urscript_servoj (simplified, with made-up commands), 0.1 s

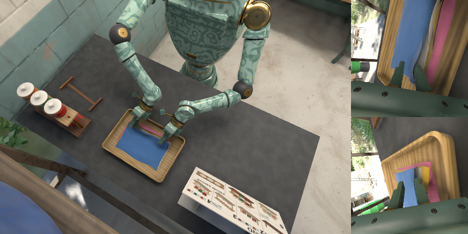R joints 92 4 -131 76 -161 77 0, 618 -105 51, 70 -27 -66, -68 2 -73, 24. L joints 43 19 -51 83 32 -59 -30, 623 74 54, 71 -27 -65, -68 1 -74, 24. Torso joints 343. Base. Camera 835 287 1035, -33 -20 -92, -47 88 -2
right: servoj([1.6002, 0.0776, -2.2898, 1.3180, -2.8175, 1.3453, -0.0065])
right: rq_move(200)
left: servoj([0.7556, 0.3244, -0.8975, 1.4525, 0.5507, -1.0268, -0.5187])
left: rq_move(200)
set_torso([0.343])
set_base([0.000, 0.000, 0.0000])

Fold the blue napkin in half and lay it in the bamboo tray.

right: servoj([1.6420, 0.0959, -2.2860, 1.3910, -2.7971, 1.3762, -0.0170])
right: rq_move(184)
left: servoj([0.7467, 0.3424, -0.8854, 1.5256, 0.5926, -1.1087, -0.4910])
left: rq_move(184)
set_base([0.000, 0.000, -0.0001])
